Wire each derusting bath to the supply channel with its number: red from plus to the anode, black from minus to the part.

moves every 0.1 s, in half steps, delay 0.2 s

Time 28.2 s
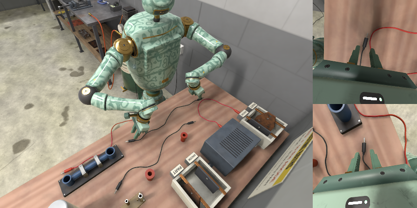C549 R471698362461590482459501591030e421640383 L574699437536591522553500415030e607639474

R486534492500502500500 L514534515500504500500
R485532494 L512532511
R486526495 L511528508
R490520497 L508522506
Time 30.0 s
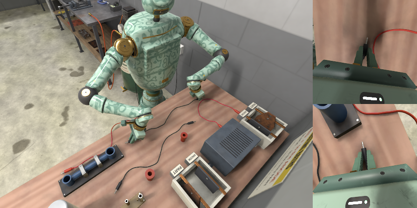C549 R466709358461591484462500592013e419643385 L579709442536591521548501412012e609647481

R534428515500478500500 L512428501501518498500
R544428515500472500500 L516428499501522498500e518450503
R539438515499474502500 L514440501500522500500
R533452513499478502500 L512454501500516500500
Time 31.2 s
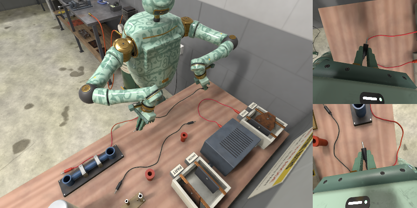C549 R479683364468591473436500577013e425635380 L583685442541591511526500403012e615627482

R517500511501494498500 L508498499500504500500
R539498522500486497500 L518498496500510500500
R565498534498476496500 L530500493500518500500
R583498543499470494500e564500478 L540500490499522502500
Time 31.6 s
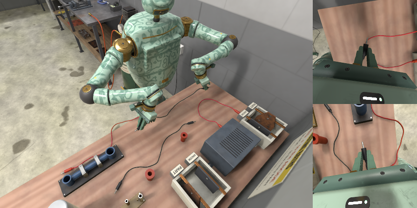C549 R481683365469591472434501575013e426635379 L584685442541591510524500403012e616627482

R593498550500466493500e574496478 L546500489499526502500
R598496552500462493500 L551500489497530500500e517524543
R600496553500462493500 L551498489498530499500e518526549
R600498556500462493500e590502493 L551498489498530499500e512536547
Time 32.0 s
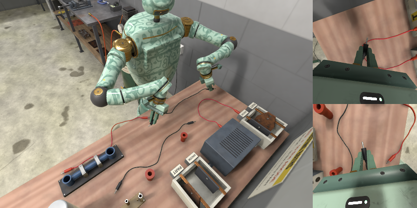C549 R502683375482592464417504555013e443636374 L595685439541591502504500400012e620634492

R600498556500462493500e588504499 L552500487498530499500
R602496555500462493500e587518508 L552500487497532500500
R597498554500462493500e581530516 L550500487499532502500
R596498553499462492500e577536521 L548502486500530500500
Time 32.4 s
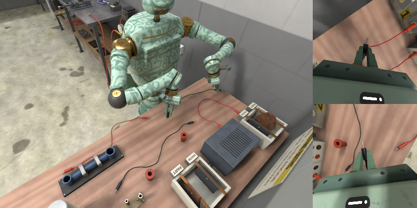C549 R524682387496592461405508530013e463638374 L606685436540591491481499402012e622642502

R591498542499462492500e563542526 L548502486498530499500
R583498530500462493500e550550530 L546504485498532499500
R581498516500464493500 L543504483498532499500e495530526
R584502499499464492500 L541508483498532499500e493530522
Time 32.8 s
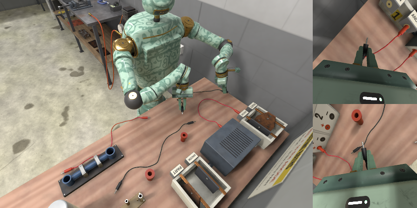C549 R542682395509592462401512505013e475643378 L615685434537591483462498408012e622647508

R578508464499462492500 L543510480498530499500
R565516434499462492500 L544512478500530500500
R559532429499464492500 L540514477499530502500
R559544442499464492500 L535514477497528500500
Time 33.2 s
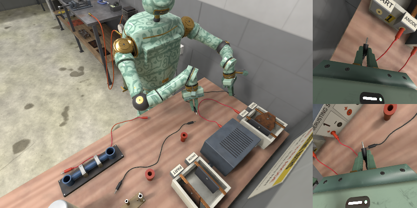C549 R561684390525591468405517474013e482659387 L626688429531591474439498421012e621653513

R560552458497466490500 L530514480498524499500
R556552470498468493500 L525512484500520500500
R546546479498474493500 L517510488500514500500
R532538487499480494500 L510506490500510500500
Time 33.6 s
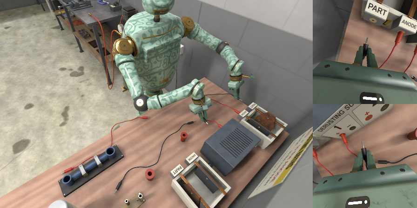C549 R574694381537590475415521451013e484664391 L633691424525591468426497433012e621654513

R520528493500488497500 L505504494500508500500
R513518492500492497500 L502502497
R506512495 L503502500498502499500
R502508497500496500500 L503500500500502500500
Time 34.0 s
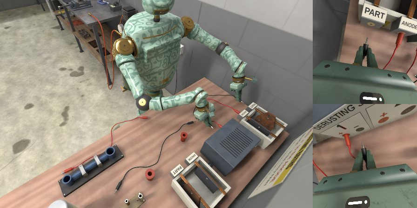C549 R580700379541589479421523443013e486664393 L635692423523591466422497437012e620654512

R501504498500498500500
L498498499
hold
hold
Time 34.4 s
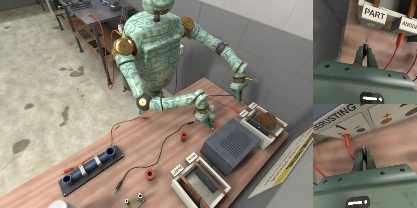C549 R581701378542588480423524441013e486665393 L636693423523591466422497438012e620654512

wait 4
L499498502
hold
hold
R504500491 L506498492497502500500
R511500483499500502500 L515496481
R513500480 L518494476
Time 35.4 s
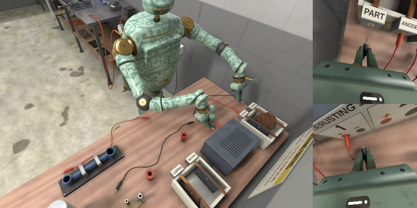C549 R581701378542588480423524441013e486664393 L636692422523591466422497438012e620654512

R513500480 L517496478
R512498481498500499500 L512498481
R510498487 L508498486
R510498490 L508498489
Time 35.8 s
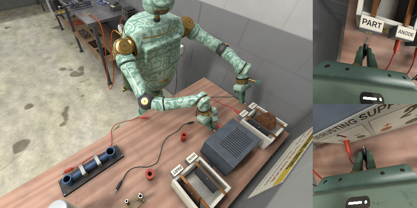C549 R583702374542589479423523441013e489663393 L639692418522591465421496439012e620654508

R508498489 L510498490
R510498487 L510498487
R511498486 L512498484
R510498487 L517498481497500498500
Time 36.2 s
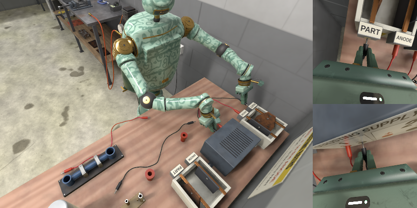C549 R586702371542588479423523441013e492661394 L641692415522591465421496439012e619653504

L524498475494500495500
L525496474492498494500
L526496472493498492500
hold
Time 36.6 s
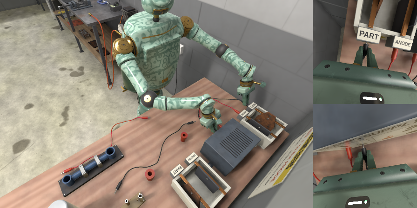C549 R586702370541589480423522441013e493660394 L643692413522591465421495439012e618653502

R507498490
R513498482495500496500 L513496490495498496500
R521498473494502495500 L505498496498498499500
R521496469494502495500 L502498497
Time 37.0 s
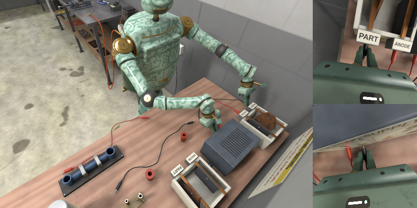C549 R586701370541589480423522441013e493660394 L644692412522591465421496439012e618653500

R521496466493502492500 L502498497498500499500
R519496465
R515496471
R509496482495502496500
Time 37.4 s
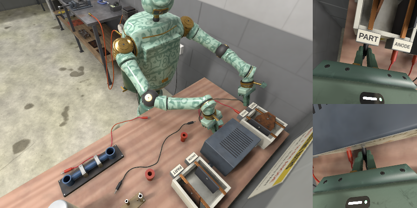C549 R588702368542588479423523441013e495659394 L643692412523591465421496439012e618653500

R503498492498502499500
R504498495
R504498495498500499500
hold
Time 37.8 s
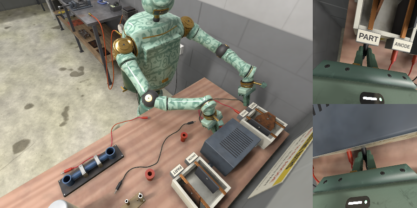C549 R588702368542589479423523441013e494659394 L643692412522591465421496439012e618653501

hold
R501498498 L501498498
R500498500498500499517 L499498502498500499517
hold
R500498500 L500500500
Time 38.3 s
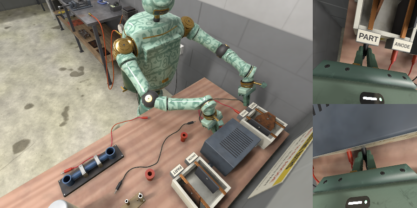C549 R588702368542588479423523441028e494659394 L644692412522591465421496439030e618653501

L500498500
R497494500 L499494502
R490482503 L496480509
R484464508500502500500 L488462516500498500500
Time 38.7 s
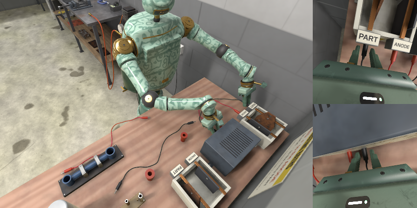C549 R588701368542588479423523441030e494659394 L644692412523591465421496439029e618653501

R473448512499508502500 L473454525500490500500
R466440512500514503500 L464458528500482500500
R452444504499522504500 L467474523500474500500
R441454495500530507500 L475490516501466498500
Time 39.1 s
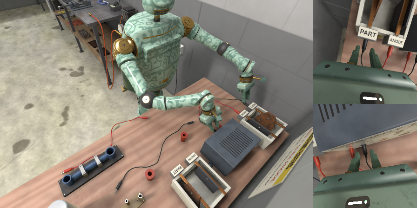C549 R583691370540588476420522445030e490658391 L639683416525591466425496434029e620650505

R436472484498532509500 L476500512503464500500
R436486479498534509500 L474500511503464500500
R431494475498534509500 L472500514500464500500
R425498473498534509500 L468500516500464500500
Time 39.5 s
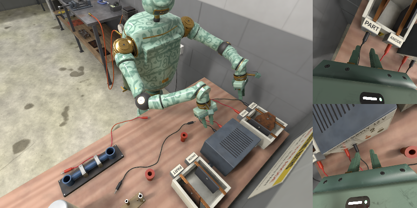C549 R570684368530590467408517464030e484657387 L633682419533591475445497417029e620649503

R420498470498534509500 L462500517501464498500
R420500470500534507500 L462500517501464498500
R419500468498534509500 L462502517501462498500
R417500470498534509500 L462502517502462501500
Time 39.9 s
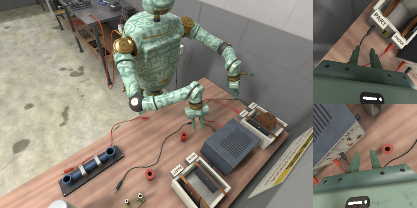C549 R556684362518590461402513485030e478656384 L627682422539591483465498406029e620648501

R417498470498534509500 L461502518502464501500
R419498471498534509500 L461502518500464500500
R419498471498534509500 L461502518500464500500
R422498471500534507500 L461500518502464501500
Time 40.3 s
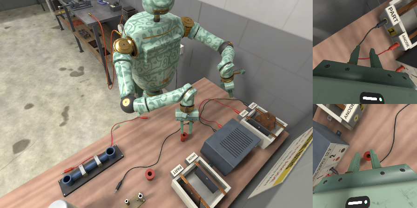C549 R538684356503590457401507509030e468654381 L619683426542591495492499400029e619645496

R429498474500530507500 L462500517503466500500
R440498480500526507500 L466502515501470498500e494474475
R454498485499520504500 L475502513500476500500
R466498489499514504500e479478491 L481500508500482500500
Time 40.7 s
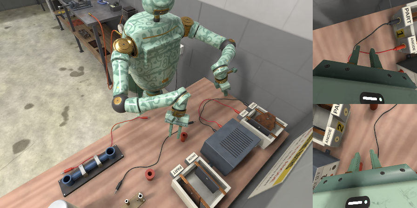C549 R521683349487590458406502534030e458648377 L610684430543590508520499402029e618637490

R478498493500508503500 L488500506502488501500
R484498495499506502500 L492498504502492501500e499482492
R490500497499504502500 L495500504500494500500e501480496
R494500498 L495500504e501486498
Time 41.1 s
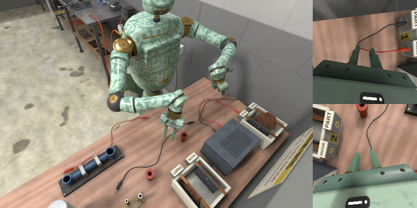C549 R515683348482589459409501541030e454645376 L607684431541590513530500405029e618633487

R497500500500502500500 Le501492498
hold
L500498500
hold
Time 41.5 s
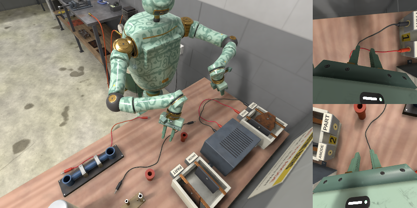C549 R515683347481589459410501543030e454645376 L606684431541590513532500405029e618631487

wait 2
B500498500
B500492500
B500483500
B500474500
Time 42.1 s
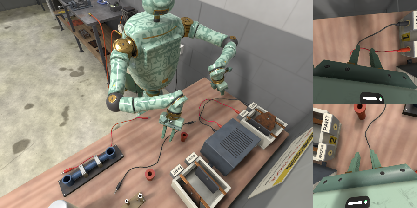C549 R515683347481589459410501543030e454645376 L606684431541590513531500405029e618631487

B500466499
B500459499
B500453500
B500448500
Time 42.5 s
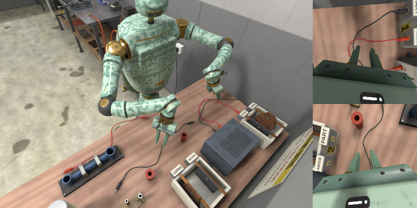C549 R505683340481589459410501543030e446645369 L596684423541590513531500405029e610631480

B499446499
B499446499
R499498502 B500447500
B500448500
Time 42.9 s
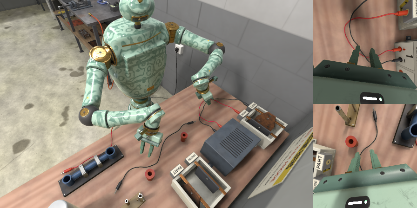C549 R486683326481589459410501543030e428645356 L578684409541590513531500405029e593631467

B500451499
B500457499
B500463500
B500471500
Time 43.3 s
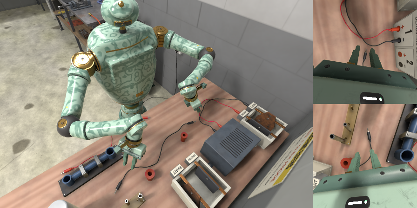C549 R469683312481589459410501543030e410645343 L561684396541590513531500405029e575631453

B500479500
B500488500
hold
hold
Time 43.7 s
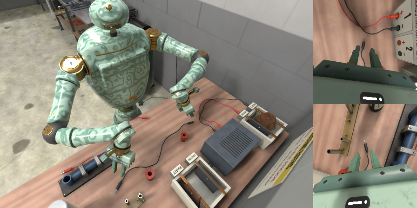C549 R459683305481589459410501543030e399645334 L551684388542590513531500405029e564631444

hold
hold
hold
R500516500 L497516500
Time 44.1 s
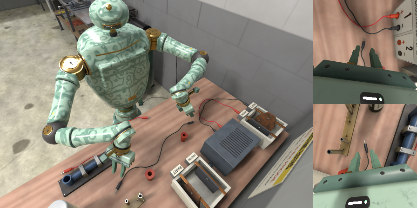C549 R460683305481589459410501543030e399645334 L552684389541590513531500405029e564631444

R500532500 L499534502
R500546500500498500500 L497546500
R500548500 L497550498
R500540500 L496542499
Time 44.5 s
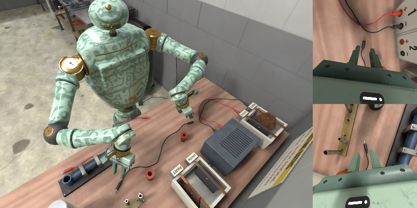C549 R460689305481589459410500543030e399649335 L551690389541590513531500405029e563636444

R500528500501498498500 L497530500500502500500
R499520502 L500520500
R499514502500500500500 L499516502
R500510500 L500508500
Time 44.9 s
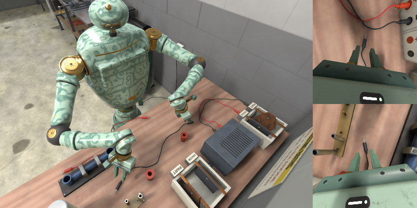C549 R460696305482589459409501542030e398653337 L551698388542590514530500405029e562641444

R500506500 L500506500
R499502502
hold
hold
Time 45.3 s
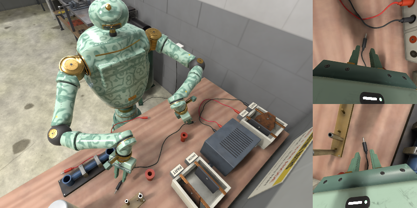C549 R460698305482589459409500542030e398654337 L551699388542590513530500405029e561642444

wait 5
R495512494 L505514506500498500500
R491528486 L513528510
R491534483 L517534511500498500500
R492534484500498500500 L516534509e496530515
